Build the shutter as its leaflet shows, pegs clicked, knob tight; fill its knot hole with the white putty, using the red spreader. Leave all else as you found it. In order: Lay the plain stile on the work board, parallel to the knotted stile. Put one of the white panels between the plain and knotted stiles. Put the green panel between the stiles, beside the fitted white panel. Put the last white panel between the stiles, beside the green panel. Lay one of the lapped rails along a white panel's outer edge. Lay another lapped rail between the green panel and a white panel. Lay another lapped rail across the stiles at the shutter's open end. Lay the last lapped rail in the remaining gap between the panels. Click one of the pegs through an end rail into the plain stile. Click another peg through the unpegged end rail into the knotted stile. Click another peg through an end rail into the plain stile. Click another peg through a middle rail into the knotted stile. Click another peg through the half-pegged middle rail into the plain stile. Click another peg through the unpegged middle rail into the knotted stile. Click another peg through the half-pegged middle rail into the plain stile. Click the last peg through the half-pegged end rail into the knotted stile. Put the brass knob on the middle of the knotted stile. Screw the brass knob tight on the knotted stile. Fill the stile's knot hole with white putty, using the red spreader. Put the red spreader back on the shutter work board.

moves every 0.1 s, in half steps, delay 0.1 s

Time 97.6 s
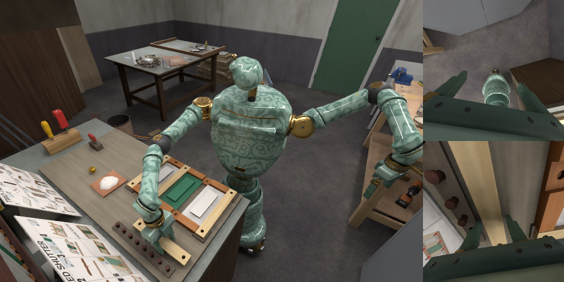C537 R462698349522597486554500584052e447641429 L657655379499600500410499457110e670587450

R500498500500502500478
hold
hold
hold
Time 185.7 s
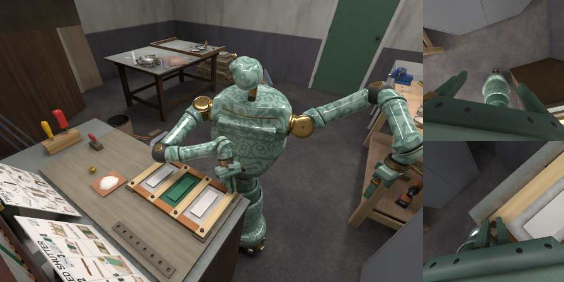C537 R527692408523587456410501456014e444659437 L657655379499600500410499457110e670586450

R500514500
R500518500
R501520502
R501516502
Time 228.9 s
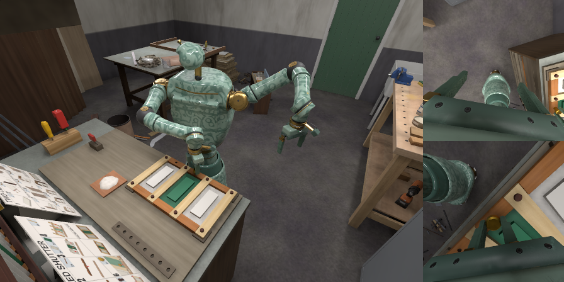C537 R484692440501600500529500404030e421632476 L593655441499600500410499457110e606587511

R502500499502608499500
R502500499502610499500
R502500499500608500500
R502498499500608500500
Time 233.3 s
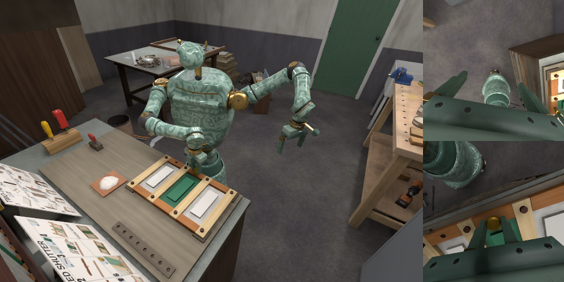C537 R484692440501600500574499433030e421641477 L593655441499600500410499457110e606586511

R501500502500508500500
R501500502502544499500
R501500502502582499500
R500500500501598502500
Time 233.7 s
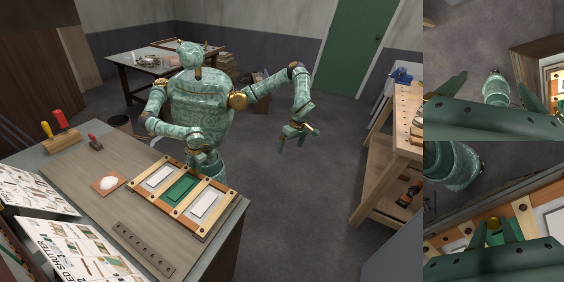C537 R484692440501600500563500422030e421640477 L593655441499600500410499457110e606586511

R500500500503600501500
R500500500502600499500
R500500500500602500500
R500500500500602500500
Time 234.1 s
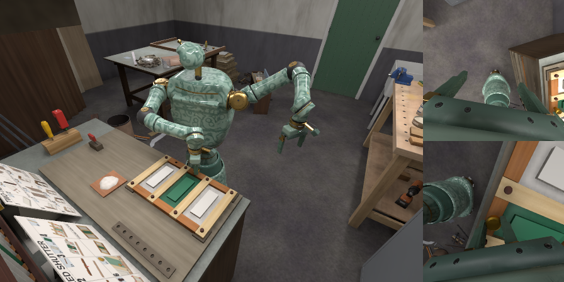C537 R484692440501600500483501402030e421632476 L593655441499600500410499457110e606586511

R500500500502600499500
R500500500502602499500
R500500500500598500500
R500500500500482500500
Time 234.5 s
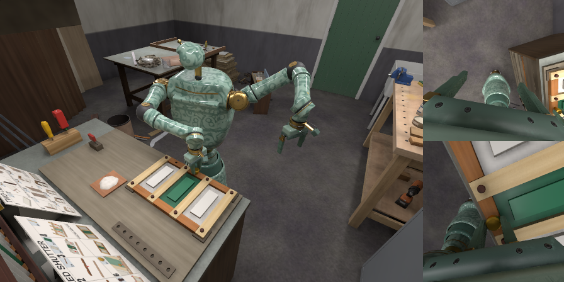C537 R484692440501600501425501433030e422627476 L593655441499600500410499457110e606586511

hold
hold
hold
hold
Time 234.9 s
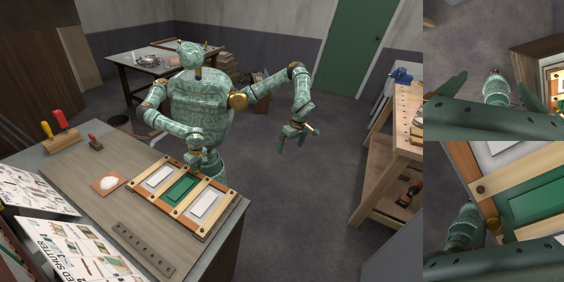C537 R484692440501600501430501429030e422628476 L593655441499600500410499457110e606586511

R498500501500516500500
R498500501500536500500
R498500501500546500500
R498500501500546500500
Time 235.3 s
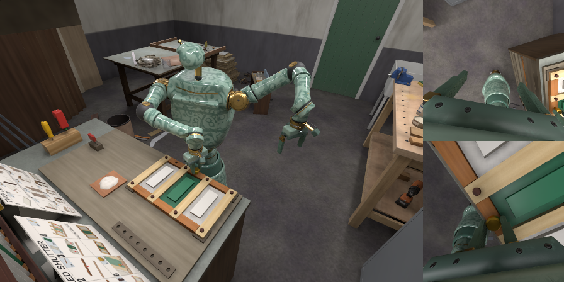C537 R484692440501600501419501441031e422627476 L594655441499600500410499457110e606586511

R500500500500496500500
hold
hold
hold
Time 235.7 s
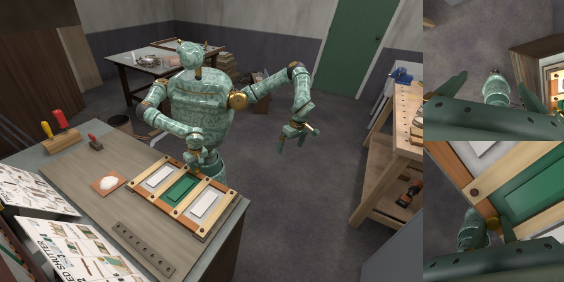C537 R484692440501600501417501444031e422626476 L593655441499600500410499457110e606586511

hold
R500500500500498500516
hold
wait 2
R501496502
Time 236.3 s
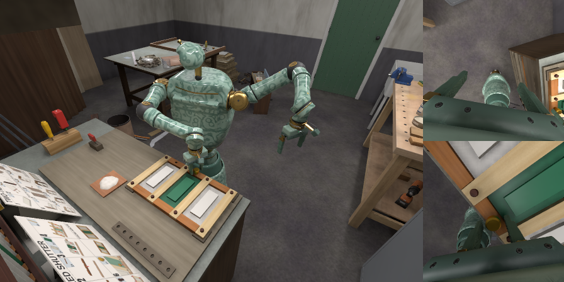C537 R484692440501600501418501443047e422626476 L593655441499600500410499457110e606586511

R501486502
R498472501
R477454507
R451442518500498500500
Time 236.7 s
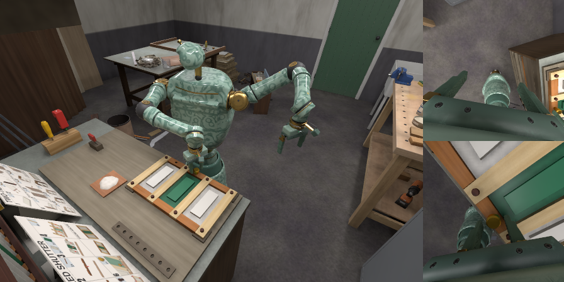C537 R484689440501600501418501443047e422624476 L593655441499600500410499457110e606586511

R419446528500496500500
R393462539500494500500
R379476543500492500500
R378484544503490501497
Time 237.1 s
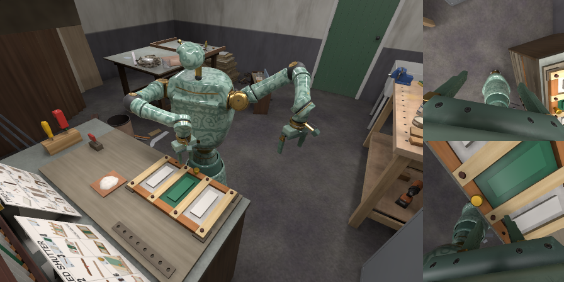C537 R467678446501600500419501441047e404616481 L593655441499600500410499457110e606586511

R378488544503490501500
R376490544503490501500
R376492544503488501500
R375492542501488502500
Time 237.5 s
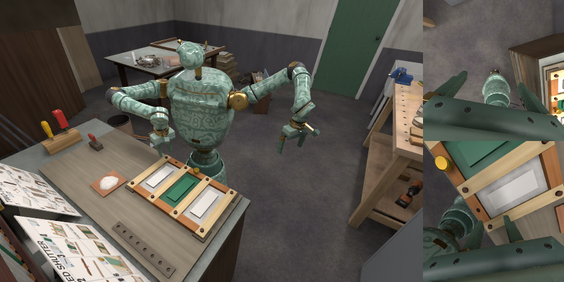C537 R441675455501600500424501435044e379615494 L593655441499600500410499457110e606586511

R377490542501490502500
R378490544501490502497
R378490544503490501500
R378492544503490501500
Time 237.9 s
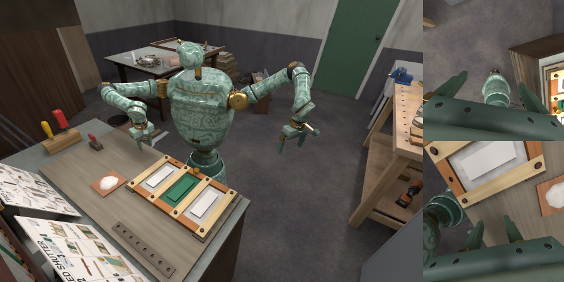C537 R411673466501600499430500429041e358618520 L593655441499600500410499457110e606586511

R375492542501490502500
R378492544501490502500
R376490544501490502500
R375490542501490502500
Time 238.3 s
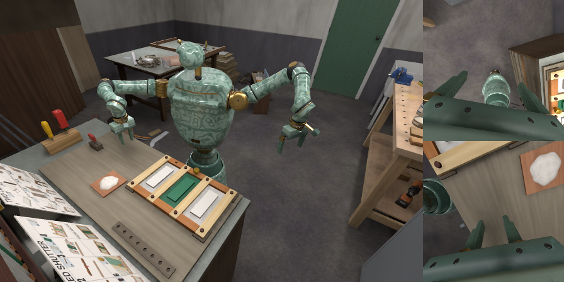C537 R387671474501600500435500424041e351621537 L593655441499600500410499457110e606586511

R375492542501490502500
R377492542501490502500
R378494544501490502500
R376496544501490502500
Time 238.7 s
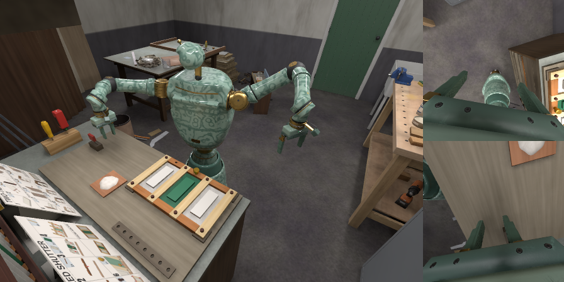C537 R360669484501600500441500419041e349625555 L593655441499600500410499457110e606586511

R383500540
R394504536501496502500
R423510527
R455516517
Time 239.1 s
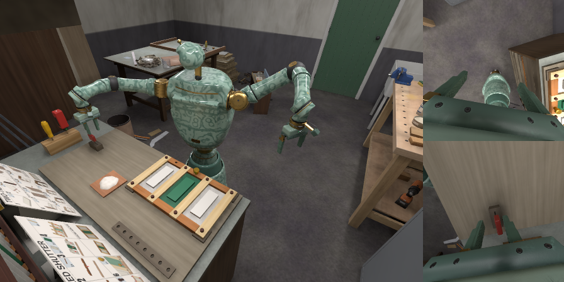C537 R333669493501600500445500416041e349627563 L593655441499600500410499457110e606586511

R480512509
hold
R498500501
hold
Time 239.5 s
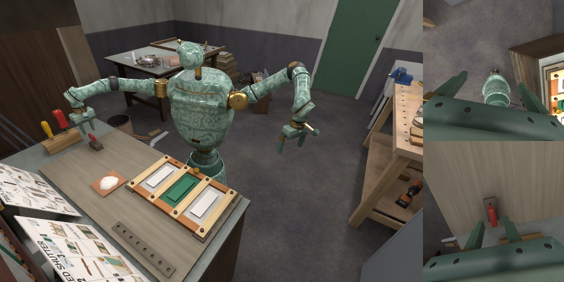C537 R330671495500600500445500416041e349628564 L593655441499600500410499457110e606586511

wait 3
R503500501
hold
hold
R501504502
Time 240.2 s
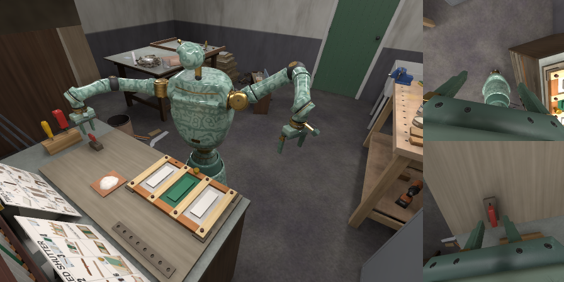C537 R330672495500600500445500416041e349628564 L593655441499600500410499457110e606586511

R502510506
R503522510
R503530510500502500500
R501534508
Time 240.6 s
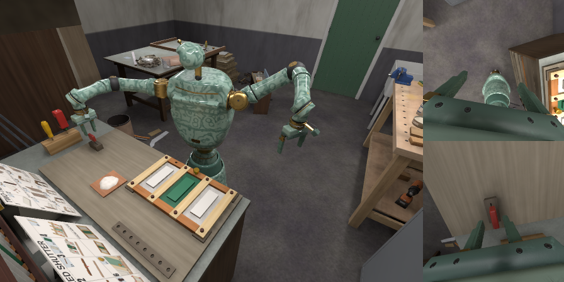C537 R330675496500600500445500416041e350628565 L593655441499600500410499457110e606586511

R499536504
R501536502
R500532500
R500524500
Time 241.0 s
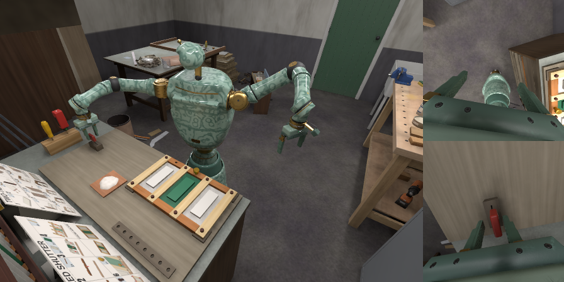C537 R330684497500600500445500417041e350630566 L593655441499600500410499457110e606586511

R500514500
R501506502
hold
hold
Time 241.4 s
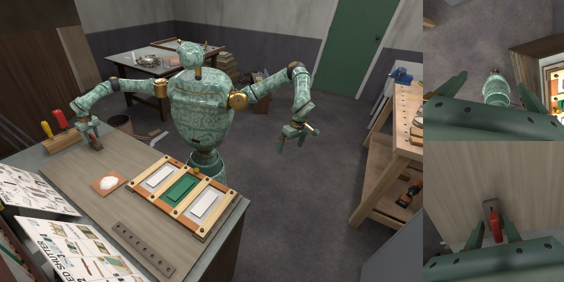C537 R330686497500600500445500417041e350630566 L593655441499600500410499457110e606586511

R500498500500500500467
hold
hold
R502500499
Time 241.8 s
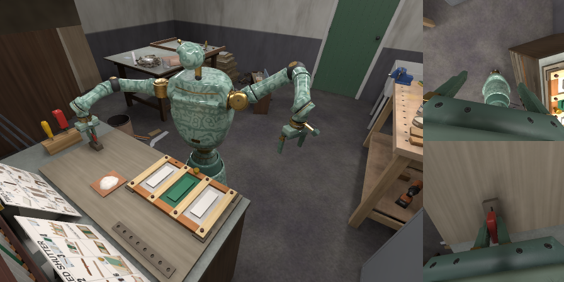C537 R330686497500600500445500417015e350630566 L593655441499600500410499457110e606586511

hold
R500500500
hold
hold
R500486500
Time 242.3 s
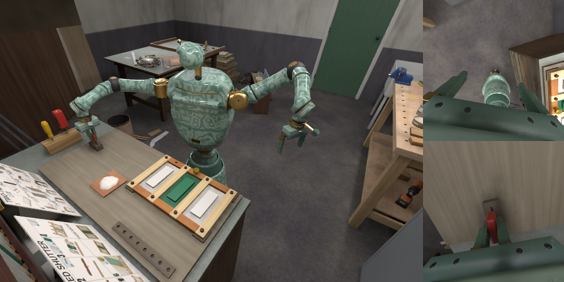C537 R330686497500600500445500417015e350630566 L593655441499600500410499457110e606586511

R500468500
R501450502
R505440496
R522446472494496502500
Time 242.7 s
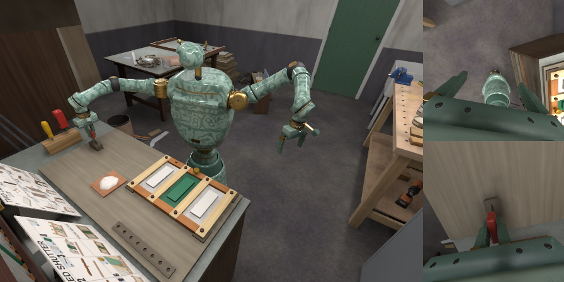C537 R330678497500600500445500417015e350629566 L593655441499600500410499457110e606586511

R543462444487490506500
R554480426482484510500
R558494420477480514500
R558504420473478513500e498498475
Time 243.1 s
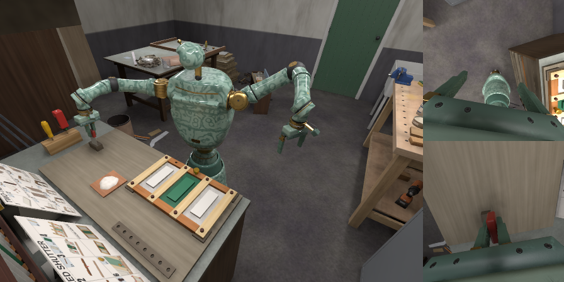C537 R339671483494599490453488413015e349628561 L593655441499600500410499457110e606586511

R558508420472478511500e499498477
R560508420471478509500
R560510420471478509500
R560510420469478508500
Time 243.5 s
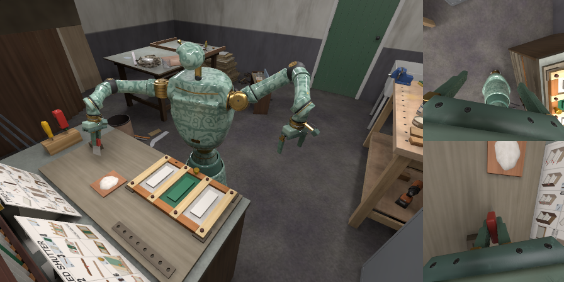C537 R354673463489593466471464411015e349629553 L593655441499600500410499457110e606587511

R562512419469478508500
R562512419470478505500
R561514422470478505500
R560520424474480504500
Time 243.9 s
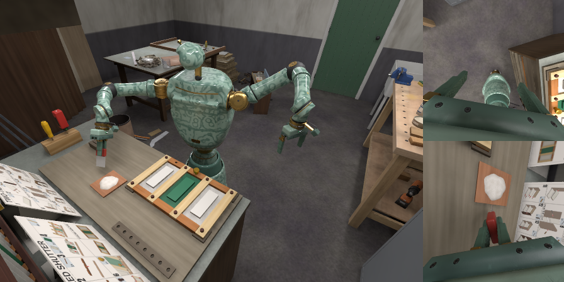C537 R367676445492583445488444418015e349632544 L593655441499600500410499457110e606587511

R555522430477484501500
R539522452485490500500
R521520474
R509512489
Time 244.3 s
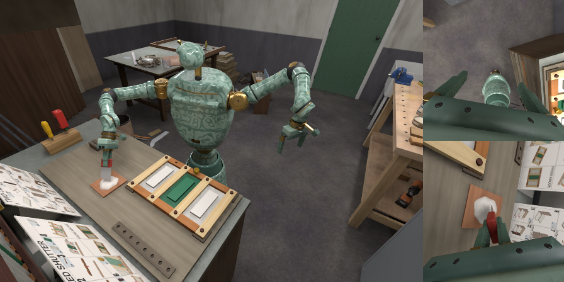C537 R376681434496577436495436423015e351636537 L593655441499600500410499457110e606587511

hold
hold
hold
R499506503
R499512503
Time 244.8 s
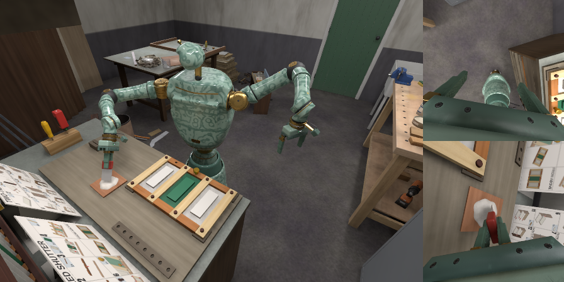C537 R376682433496577436495436424015e351637536 L593655441499600500410499457110e606587511

R499516503
R499518504
R501514510501502502500
R501506516
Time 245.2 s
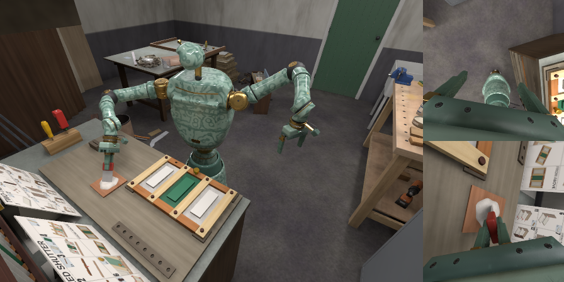C537 R376685434496577436495436424015e351638536 L593655441499600500410499457110e606587511

R500506521
R501506523
R502506525
R502504525
